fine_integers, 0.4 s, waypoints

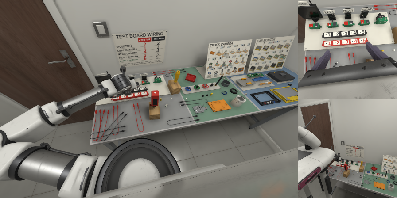R 701 23 190, 62 -6 -78, 9 -98 15, 110. Base. Head -11 52. Camera 243 -15 653, 60 -12 -79, -20 -98 0
70063,2330,18994,28563,2033,9840,11000,0,0,0,-1986,9117

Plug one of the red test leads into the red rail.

66590,4173,16998,30190,986,8981,11000,4,1,-1,-1976,9113
